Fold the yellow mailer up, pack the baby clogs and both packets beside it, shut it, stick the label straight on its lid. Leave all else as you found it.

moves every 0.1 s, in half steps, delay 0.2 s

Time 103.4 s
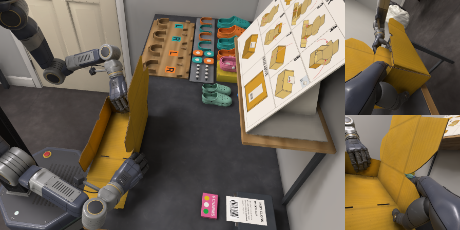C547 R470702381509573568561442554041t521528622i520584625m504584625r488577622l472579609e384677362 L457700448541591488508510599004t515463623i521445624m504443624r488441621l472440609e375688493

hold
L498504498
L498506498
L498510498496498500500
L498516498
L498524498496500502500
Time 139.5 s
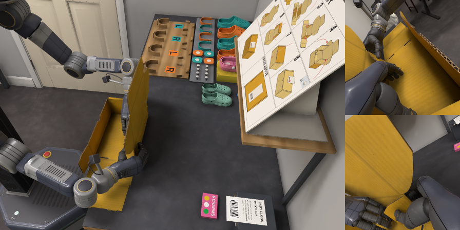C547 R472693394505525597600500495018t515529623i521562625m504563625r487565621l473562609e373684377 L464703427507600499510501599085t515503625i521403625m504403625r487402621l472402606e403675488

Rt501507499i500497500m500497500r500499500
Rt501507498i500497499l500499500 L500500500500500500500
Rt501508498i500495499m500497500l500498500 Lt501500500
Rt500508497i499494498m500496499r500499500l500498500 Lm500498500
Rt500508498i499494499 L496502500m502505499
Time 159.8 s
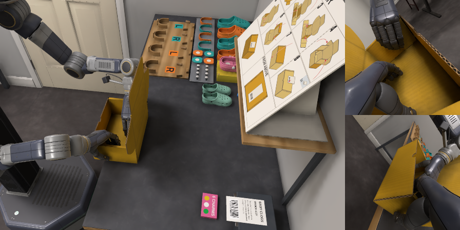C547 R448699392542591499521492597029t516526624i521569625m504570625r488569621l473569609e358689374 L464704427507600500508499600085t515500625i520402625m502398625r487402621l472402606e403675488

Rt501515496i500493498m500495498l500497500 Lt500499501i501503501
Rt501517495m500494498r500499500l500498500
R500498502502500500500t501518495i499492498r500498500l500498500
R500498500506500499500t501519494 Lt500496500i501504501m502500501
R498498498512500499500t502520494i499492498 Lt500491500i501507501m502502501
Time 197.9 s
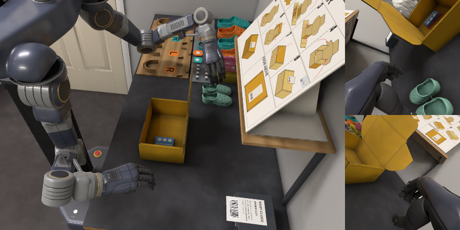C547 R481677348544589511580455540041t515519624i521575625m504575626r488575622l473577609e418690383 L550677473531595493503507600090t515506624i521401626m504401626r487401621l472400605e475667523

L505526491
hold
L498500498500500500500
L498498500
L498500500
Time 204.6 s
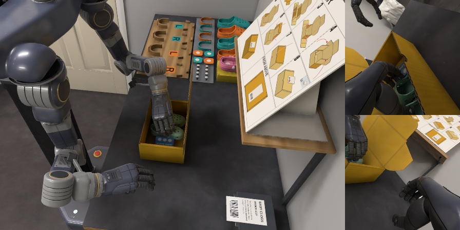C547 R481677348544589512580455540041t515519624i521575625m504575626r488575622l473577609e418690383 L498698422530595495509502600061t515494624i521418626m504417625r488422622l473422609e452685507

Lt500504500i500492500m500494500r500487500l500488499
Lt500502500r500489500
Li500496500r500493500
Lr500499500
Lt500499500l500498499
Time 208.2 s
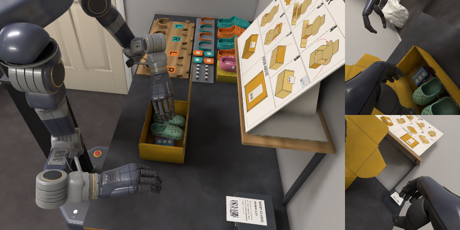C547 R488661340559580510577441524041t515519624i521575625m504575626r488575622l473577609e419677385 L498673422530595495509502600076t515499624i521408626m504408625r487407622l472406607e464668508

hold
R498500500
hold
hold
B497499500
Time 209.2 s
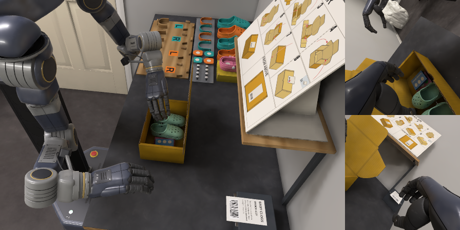C547 R480660338558581510577441523041t515519624i521575625m504575626r488575622l473577609e413672386 L491671420530595495510502599076t515499624i521408626m504408625r487407622l472406607e457664507

B450487494
B460490495
B473493496
B488497498
hold
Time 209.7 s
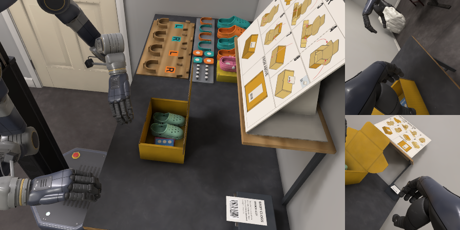C547 R449659333559580508577440522041t515519624i521575625m504575626r488575622l473577609e384672382 L462670415531595495512502599076t515499624i521408626m504408625r487407622l472406607e431664503

hold
R514502514499498508500i500499500m500499500r500496500l500496500 L510488511494494503500t500491500i500506500m500508500r500507500l500504502 B499500500
R523502529499498518500t500505500i500497500m500498500 L511468520489486506500t500487500i500511500m500512500r500511500l500509502
R537504555498496529500t500503501i500496500m500496500 L520444533482474513500t500488500i500511500m500512500r500511500l500511502
R557508576498496539500t500502500i500498500m500499500 L535428541475464518500t500496500i500510500m500505500r500506500l500510500
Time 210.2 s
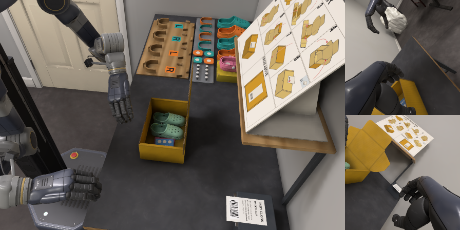C547 R451660335555583509580444522040t515519624i521574625m504574625r488573622l473575609e381673382 L463669416529595493509505599067t515494624i521411626m504412625r487411622l472408608e428664503

R571514590496500541500t500506499i500496499m500497499 L554418544471458521500t500497500i500505500m500505500r500505500
R572516596496504539500t500502500i500499500m500499500 L559414541469456523500t500497500i500503500r500504500
R566514599497506533500t500505499i500497499m500498499 L562412535469454523500
R562512599500510526500t500498500i500501500m500500501 L565414528471452523500t500498500i500503500
R559514602505516519500 L568416521475452522500t500493499i500505499m500502499e559460513
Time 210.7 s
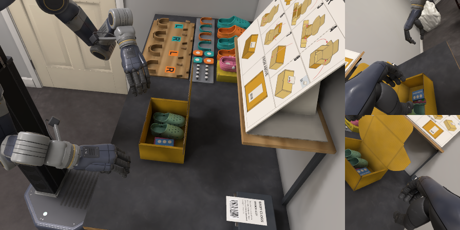C547 R466664357523597507594476523030t515525624i521570625m504571625r488571622l473573609e380672373 L475648426516596477471527592046t515485624i521423626m504423625r488422622l473421609e429662505

R553516603512520514500 L576418518475452522500t500499500i500500499m501500500
R543520605522524509500t500499501e530496487 L582426517476452524500i500498500
R533524604531526503500m500500499e510502513 L585434515478450526500m500499500
R517530605540526498500e473512549 L587444514482450525500
R502536603545526493500e441514576 L587456514484450525500
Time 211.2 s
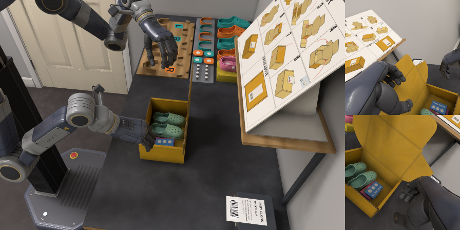C547 R480669385510598515599489505032t515523624i521570625m504571626r488571622l473573609e389670362 L496627431509591460428534561043t515482624i521424625m505424625r488423622l473421609e444652507

R490534589543522491500 L583474515486452527500
R485528571537518492500 L577488514490456526500
R489520544525512494500 L558498509493466519500
R495510521512504496500 L535502505496478513500
L516502501499488506500
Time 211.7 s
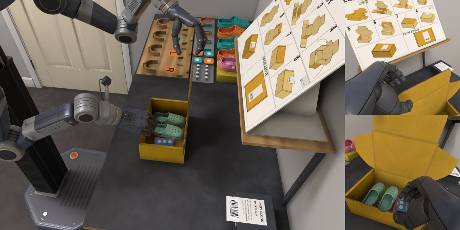C547 R480677410521586547597487481032t515523625i521570625m504571625r488571622l473573609e375672380 L518618435506587452404518520044t515482624i521423625m504424625r488423622l473421609e457640503

R498500500502500500500
hold
hold
hold
hold
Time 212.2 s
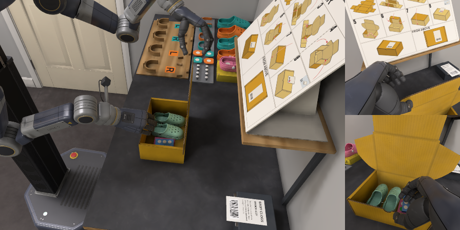C547 R480678412522584550597486479032t515523625i521570625m504571625r488571622l473573609e372672384 L522619435506587451402514512044t515482624i521423625m504424625r488423622l473421609e459638501

R497500496
hold
R497500496
L496498499
hold
L498500498
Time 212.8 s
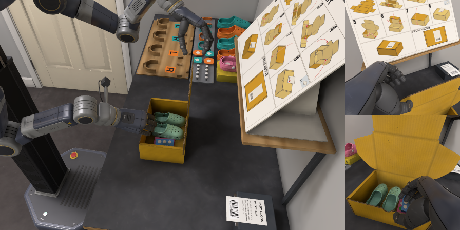C547 R480678411522584550597486479032t515523625i521570625m504571625r488571622l473573609e372672385 L522619435506587451402514512044t515482624i521423625m504424625r488423622l473421609e459638501

R498502500t500504499r500499500l500498500 L497504496t500497500i500502500r500502500l500502500
R498506500t500508498i500498500m500499500 L497512496t500492499i500504499m500502500
R498514500t500502499i500501500m500500501l500499500 L495522493t500495500i500505500m500504500r500505500l500505500
R498522500t500504499i500498500m500499500 L494536491t500496500i500505500m500504500r500505500l500505500
R498526500t500501501i500497500m500495500r500495500l500495500 L494542489t500498500m500504500r500506500l500505500
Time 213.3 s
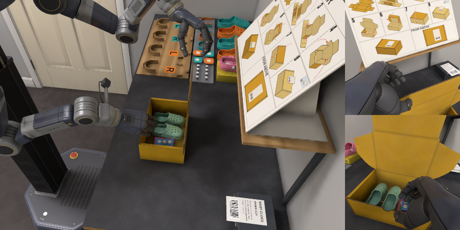C547 R480679411522584550597487479027t515528623i521569625m504570625r488570622l473572609e371672385 L522621434506587451402514512037t515478624i521426625m504425625r488424622l473422609e459639501

R498528500t500501501 L496540488t500497500i500505500m500504500r500506500l500505500
R498524498t500501501i500497500m500495500r500495500l500495500 L496532490i500504500m500504500r500506500l500505500
R498520498t500503500i500496500m500495500r500495500l500495500 L497522492t500497500i500505500m500504500r500506500l500505500
R498514500m500495500r500495500l500495500 L497510496t500497500i500505500m500504500r500506500l500505500
R498506500t500503500i500496500m500495500r500495500l500495500 Lt500497500i500505500m500504500r500506500l500505500
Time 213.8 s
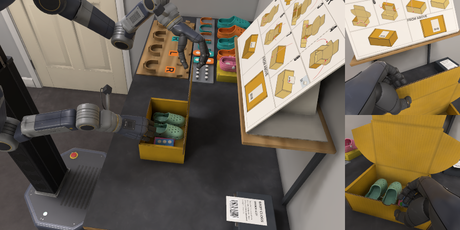C547 R480686411522584550597487479021t515530624i521566625m504565625r488565622l473566609e369671389 L521631432506587451402514512027t515474624i521433625m504431625r488434622l473431609e454646500

Rt500503500i500496500m500495500r500495500l500495500 Lt500497500i500505500m500504500r500506500l500505500
Rt500503500i500496500m500495500r500495500l500495500 Lt500496500i500505500m500504500r500506500l500505500
Rt500504500i500496500m500495500r500494500l500495500 Li500505500m500504500r500506500l500505500
Rt500499500i500496500m500495500r500494500l500495500 Lt500496500i500505500m500504500r500506500l500505500
Ri500496500m500495500r500495500l500495500 Lt500496500i500505500m500504500r500505500l500505500
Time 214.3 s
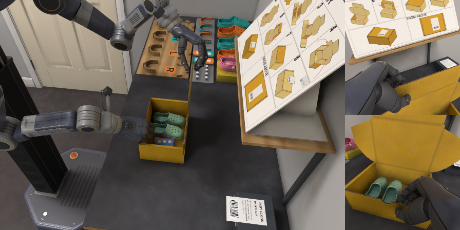C547 R480688411522584550597486479010t515534624i521560625m504557625r488557622l473558609e368670389 L521632431506587451402514512015t515469624i521441625m504438625r488443622l473439609e453646500

Ri500496500m500496500l500497500 Lt500496500i500505500m500504500l500505500
Ri500496500 Lt500496500i500505500m500504500l500504500
Ri500496500 Lt499496500m500505500l500503500
Rt500505499i500499499m500498499 Lt499498500m500505500
Rt501517495i499494497m500495497r500496499l500496500 Lt500501500m500505500
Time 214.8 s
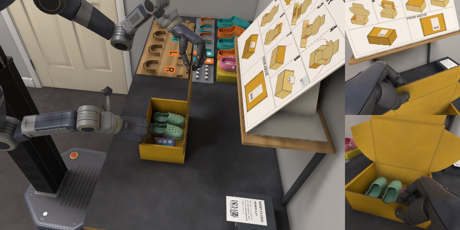C547 R480688411522584550597486479005t515533624i521554625m504551626r488551622l473553609e368671389 L521632431506587451402514512003t516464624i521448626m504444625r487449622l473446609e453646500

Rt503527489i499489494m501492496 Lt501491497i500507497m500501499r500504499l500504500
Rt504531486i499486494m501490495r501494497l501498499 Lt502478492i499513495m500502498
R498500498i499488495r501494497l501497499 Lt504467485i498518492m500505496
Rt503530486 Lt504467484i497519491r501506497
Ri500488494 Li497521490m501507497r502507497
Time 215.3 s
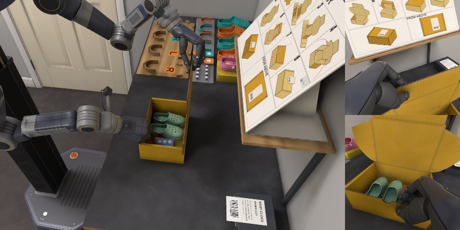C547 R480688411522584550597486480000t516537624i521550624m504550625r487550622l473552609e368671389 L521632431506587451402514512000t516462624i522449626m504448624r487450622l472450609e453646500

L496500501499500496500
Rl502497499 L496500501500500490500m501506497e489508510
L494500501499500480500t503469484
L492502501497500470500
L492502501496500462500
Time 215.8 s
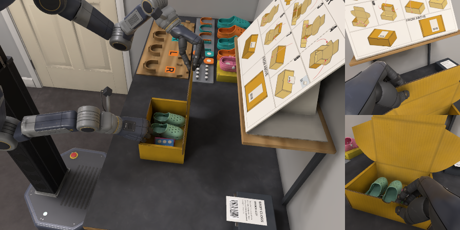C547 R480688411522584550597486480000t516537624i525549624m504549625r487550622l473551610e368670389 L521632431511587451403519513000t516461624i522449626m504449624r488450622l473451609e452647501

L492504501495498458500
L490504500495498456500
L490504500497498456500
Rt503530485i495487493 L490506500497498458500
L488506502498496460500
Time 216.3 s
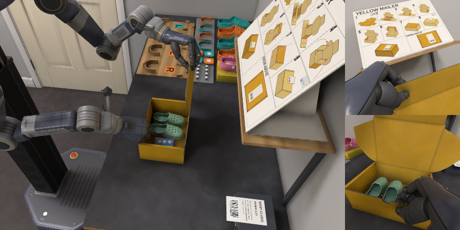C547 R480688411522584550597486480000t516537624i525549624m504549625r487550622l473551610e368670389 L520632431540575448416553511000t517461624i522448626m504449624r488452622l473451609e437660501

L484506503498496464500
Ri501488495 L482506503499496468500
L482504501499494470500
L484506501500494472500
L484508503500496476500
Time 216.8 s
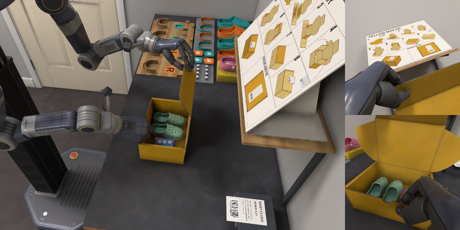C547 R480688411522584550597486480000t515537623i518550624m504549625r487550622l472551610e368671389 L517634432563558448436576508000t517461624i522448626m504450624r488452622l473451609e417669496

L486510504501496482500
L486512504502496486500t500468484
L488512502500496488500
Rt503529486i501487493 L490512502500494490500
L494512503501496494500
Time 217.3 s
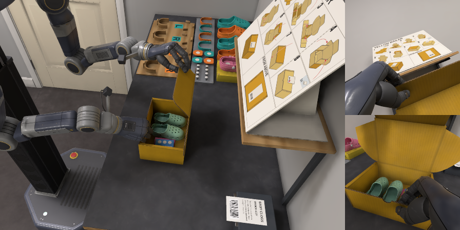C547 R480688411522584550597486480000t515538623i519550624m504550625r487550622l472551610e368671389 L514635432573547450450586507000t517461624i522449626m504449624r488451622l473451609e404672491

L496510503501498496500t500469485i497522490r501507496
L498506502500498498500
L500506502
hold
hold
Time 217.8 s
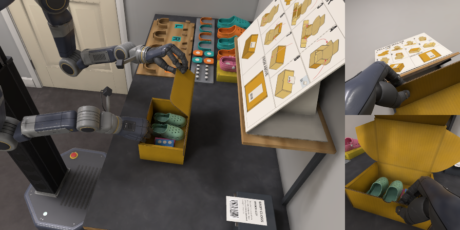C547 R480688411522584550597486480000t515538623i517550623m504550625r487550622l472551610e368671389 L512636432576543451454588506000t517461624i521449626m504449624r487451622l473451609e399672488

L500506502t499471486i497520491m500505497
L498510502502498500500t498474488i498518492m500504498
L494518503502496498500t497476489i498517492m500503498
Rl501497499 L492522501502496498500t497478490i498516493
L494526501502496498500t498480492
L494528503502496498500t498481493
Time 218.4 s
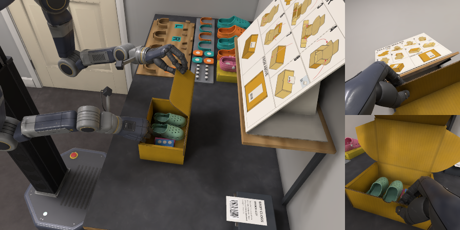C547 R480688411522584550597486480000t515538623i517550623m504550625r487550622l472551610e368671389 L512637432577542452455589506000t516461624i520449626m504448624r487450623l473451609e397672487

L497530505t498482493i502516494e473498472
Rt502529487l501497499 L497532505i502515494e479498481
L499530504500498500500i502513495m500503499
L498530502
L499530504i501512496
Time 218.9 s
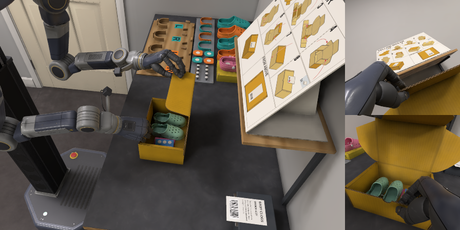C547 R480688411522584550597486480000t515538623i517550623m504550625r487550622l472550610e368671389 L510642432579541454457590506000t515463625i518450625m504448624r487448623l472451609e390672481

L501530504t499485495i499509497m500503499r502508496
L502530502499500506500t500495498i499503499m500502499r500504499
L502528502501498508500t500501500i499500500m500501499r500501500l500499500
L500528500502498510500t500502500i499499500m500500499r500500499l500497500
L496526501500498510500t501501500i500495501m500499499r500499499l500496500
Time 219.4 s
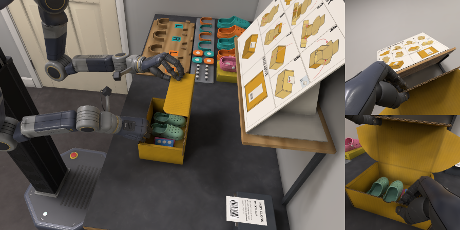C547 R480688411522584550597486480000t515538624i517550623m504550625r487550622l472550610e368671389 L509645432580539455459591506002t514464625i521449626m504445625r487444624l472451609e387672479

L494524499502496510500t501501500i499495501m500499499r500500498l500495500e487498496
L491522497502496510500t501508499i499487499m500491499r500492498l499485500e487496492
L491520497502498510500t501510499i500484497m501490499r500490496l500484500e483494480
Rt501529486i502486493l501497499 L492520499502498510500i501488497m501491498r501492496e482494475
L494522499502498510500t500501500i501496499m501495499r502496497l501493500e486494474
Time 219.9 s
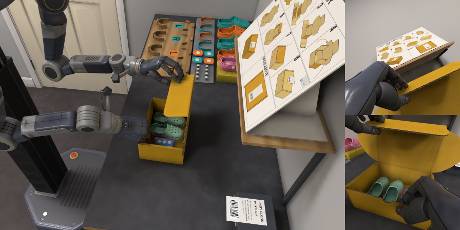C547 R480688411522584550597486480000t515537624i517550623m504549625r487550622l472550610e368671389 L507649433580545459454588506017t514471625i520440627m503437626r486435624l472443609e384671478

Ri501487494 L496524499502500510500t500497500i501502501m500499499r502500498l500497500e488494476
Ri498491496 L498524500502500510500m500502500r501502499e493494479
L500526500499500508500m499504500r500505500e494496485
L502526500499500508500m499506500r500506500e498498490
Ri499489495 L502526498m499508500r500504500e502500498
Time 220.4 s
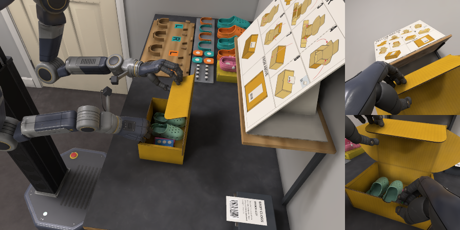C547 R480688411522584550597486480000t515537624i523550624m504549625r487549622l472550610e368671389 L506654433577551462447585507033t515475624i521431626m505424625r488425620l473429609e381669472

L504524497501502506500m499507500r500505500e505502505
L506524497m500507499r499502501e508504509
L506520497
Rl502496498 L504516497
L502512498m500501500
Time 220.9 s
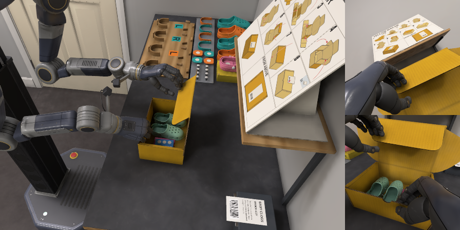C547 R480688411522584550597486480000t515537624i521550624m504549625r487549622l472550610e368671389 L507660433575554463444583507029t515475624i521432626m504430625r488432621l472429609e381670472

L500506498m500499501
hold
hold
Lm500499501
hold
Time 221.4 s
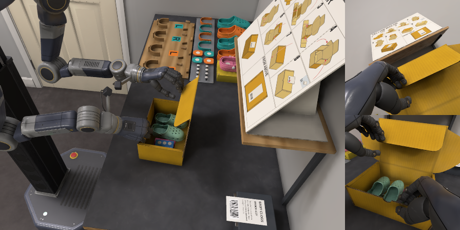C547 R480688411522584550597486480000t515538624i521550624m504549625r487549622l472549609e368671389 L508662433575555462444582508028t515475624i521432626m504432625r487432621l472429609e382670474

hold
L494494501
L490486502
L484472501498502500500m499500500
L478462501498502498500t500501500i500499500m499499500r500499500l500499500
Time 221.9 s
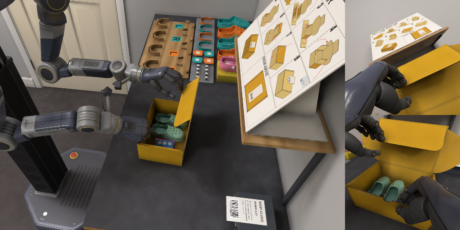C547 R480688411522584550597486480000t515538624i521550624m504549625r487549622l472549609e368671389 L508662433575555462444582507028t515475624i521432626m504432626r487432621l472429609e382670473

Ri499488494l502498499 L480456503498502498500
L484452503498504498500m500498500
L485452506496504501500
Rt500521491i497491496m501493496r501497499 L481454509496506501500
Rt500508498i499497499m500498499r500499500l500499500 L468460515494508503500e489490480
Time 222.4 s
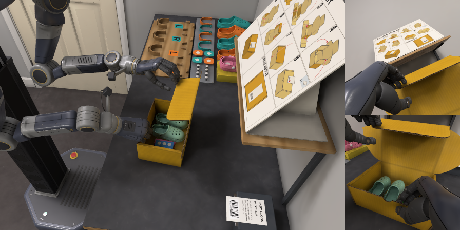C547 R480688411522584550597486480000t515538624i523550624m504549625r487549621l473548609e368671389 L503651434574553460444583507030t515476624i521431626m503430626r487431621l472428609e378667465

Rt500499500i500501500m500501500r500501500l500501500 L455470525493510505500m500501500e475486482
Rt500498500i501502500m500502500r500502500l500502500 L448490541491514508500e472486490
R498498500t500497500i500503500m500503500r500504500l501502499 L450512555488518512500
R498492502t499497500i500504500m500504500r500505500l499505500 L469536570485520523500
R498484500t499489500i500513501m500511500r500514500l498518501 L491552582483522533500
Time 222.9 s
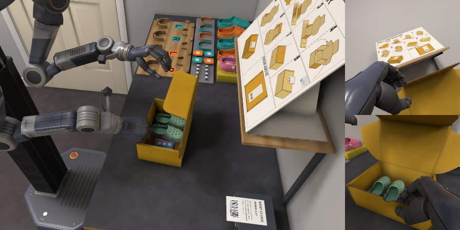C547 R480688411522584550597486479001t516535624i523552624m504551625r487550622l473549609e368671389 L494643439568554451442581507030t515476624i521431626m504430626r487431621l472428609e373664460

R501468496i499514501m500516500r500513500l499519501 L522550590483518543500
R504452487t500493500i499511501m500512500r501508499 L552540587486510551500
R509450466i499505500m500508500r500508500l501507500 L576524573491502556500
R515454441500498500500i499502500m500503500 L588512557491496556500
R525458417 L602504542491496556500e634478630
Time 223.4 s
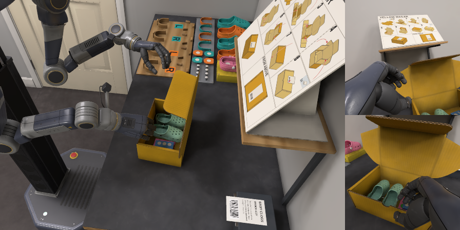C547 R480681410522584550597486479027t515525624i522567625m504566625r488564621l472569609e371671386 L494655460540563433419559507030t515476624i521431626m504430626r487431621l472428609e388671474

R534460397504498499500r500501500 L613502533491496558500
R541462390507500503500 L602498520492498550500
R545462391509502507500e565480400 L581498511492498538500
R550462395513506508500e566470396 L549496502493500521500
R555462398520508509500e568460404 L518496499497500509500
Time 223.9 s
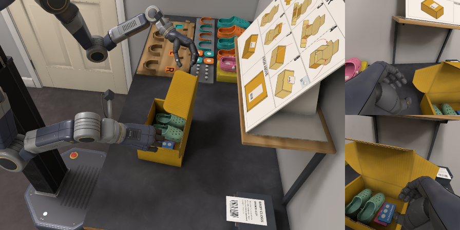C547 R489670387521583552597488480030t515524624i521569625m504569625r487570622l472572610e385672369 L521658471505569428401510503030t515476624i521431626m504430626r487431621l472428609e424664507

R565462413526504508500 L502498500
R572464430529502505500
R563472451524500500500
R546480472515498495500
R525490490507498495500
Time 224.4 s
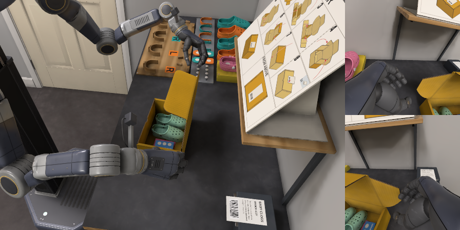C547 R506660362517573567597501475030t515524624i521569625m504569625r487570622l472572610e404661345 L527657471498567426400500503030t515476624i521431626m504430626r487431621l472428609e433659510

hold
hold
hold
hold
hold
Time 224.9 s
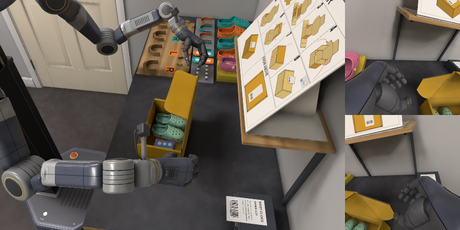C547 R512657359517567572597500477030t515524624i521569625m504569625r487570622l472572610e409657342 L527657471498567426400500503030t515476624i521431626m504430626r487431621l472428609e432659510

hold
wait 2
R497500505t500501500i500499500m500499500r500496500l500496500 L500498490t500498500i500502500m500501500r500503500l500504500
R495500509500502502500t500504499i500497499 L503498479500502500500t501494499i500504499m500502499
R496500515500506502500t500503500i500497500m500497500 L508498464500504502500t500497500i500504500m500504500l500503500
R495498519500508502500t500502500i500499500m500499500r500496500l500496499 L513498453500506502500t500496499i500502499m500502499r500505500l500505500
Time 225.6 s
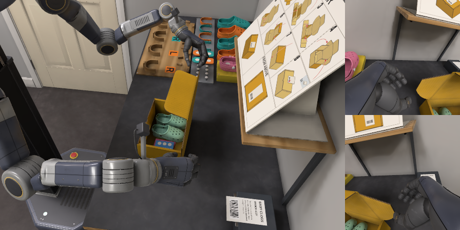C547 R512657360518567572597500476029t515525624i521568625m504569625r487568622l472570610e408657342 L528657470498567426400500503028t515475624i521432626m504431626r487432621l472430609e433659510

R496498525502506502500t500506499i500497499m500498499 L512498447500506502500t500499500i500502500m500503500r500502500l500504500
R498498527500506502500t500503500i500495500m500495500r500495500l500494500 L508500448500504502500t500497500i500504500m500505500r500504500l500506500
R500500528i500497500r500495500 L501498455r500504500l500506500
R503498530t499501501i500497501m500496500r500495500l500495500 L496498464t500497500i500504500m500505500l500506500
R502498524t500502501i500496500m500495500r500495500l500494500 L496498476t500497500i500505500m500505500r500504500l500506500
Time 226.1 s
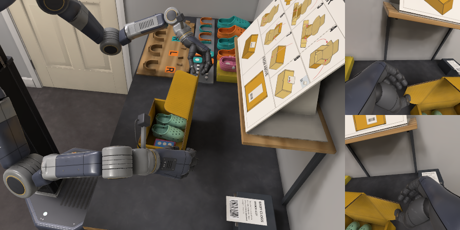C547 R512657365521567571595502470018t516530624i521563625m504564625r487562622l472563609e407660345 L530657457493567426400498508018t515470624i521437625m504437625r487437621l472438609e438657507

R500498514t500503500i500496500m500495500r500495500l500494500 L496498486t500497500m500505500r500504500l500506500
Rt500505500i500495500m500495500r500495500l500495500 Lt500497500i500505500m500505500r500504500
R498500502500502500500t500505500i500496500m500495500r500495500l500496500 Lt500497500i500505500m500505500r500504500
R494500501500506500500t500505500i500495500m500495500 L496498501500496500500t500496500i500505500m500505500r500504500
R490498504500514500500t500501500i500495500m500495500r500499500 L492498499500490500500i500505500m500505500r500505500
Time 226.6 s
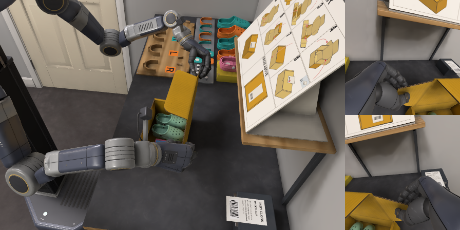C547 R513657370521567571595502470008t515534624i521557625m504557625r487554622l472555609e408660346 L530657452493567426400498508006t516465624i521444625m504444625r487444621l472446609e438657505

R483500509500528500500i500495500m500496500 L484500499500476500500t499500500i500502500m500501500r500506500l500502500
R476500512500540500500t500507498i500498499m500500499r500498499l500498500 L475500498500464500500t500494498i499502499m501501499r500501500l500503500
R470500517500548500500t501512496i500497497m500499498 L469502495500456500500t501488496i499504498m501502498r501502499e448532478
R471500519498552500500t502516495i499496497m500498498r501496498 L467502493502450500500t502485495i499505497m501503498r501504498
R472498525498552500500t502514495 L464500488500450500500t502488496m500504498r501505498
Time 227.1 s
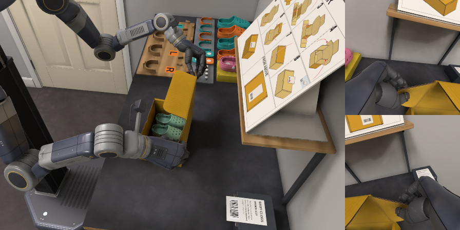C547 R510657371537567564585502448001t515536624i521551625m504553625r487554622l472552609e403665352 L527657453509567427401498487001t515464624i521449625m504447625r487446622l472449609e432662503

R472498529500552500500t502513496 L463500482500450500500t502487496i500506498m500505498l500502500
R473500535500548500500t502512496i500495498m500496498 L462500476500452500500
R474500541500544500500 L461502472500456500500
R481500544500538500500 L464502467500462500500i499507497
R487500547500532498500i500493497r500498499e527494502 L468502463500468500500
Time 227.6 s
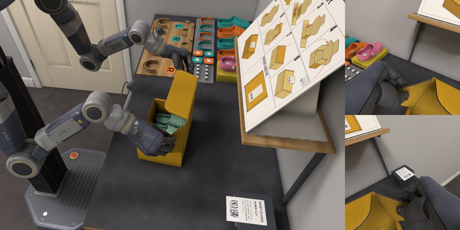C547 R503657377562568539553501415000t515539624i521553624m504553625r488553622l472551609e396670365 L519657450541568439417499444000t515462624i521449625m504448625r487448622l472451609e419669494

R493500546500526498500 L473502460500476498500t500489496i499509496r500501500
R497502545500520498500 L477504459500480498500
R494504541502514498500i499493498m500499500 L478506463498486498500i500508497m500502499
R490510536501508496500 L477512471495492497500
R480518527501502492500t498510496i499491497 L473520484495496495500m500501500r500501500
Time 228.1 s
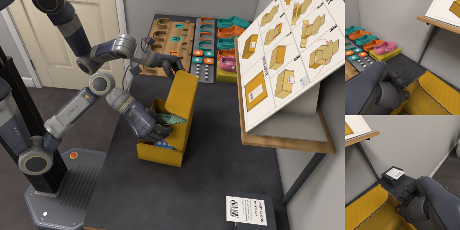C547 R501657386572566521528500404000t517539624i522555625m504551624r488550620l472551609e402669368 L513657442557566451434500424000t517462624i521447626m504450624r488450621l472451609e418670488

R473526521502498489500 L467526493493500493500
R468530517504496489500 L465530495492504491500
R470534515504496489500 L467534499491504491500t497488496m500501499
R474540512504498489500 L470538501491504491500
R476542512504496489500t497510497 L474540500491502491500
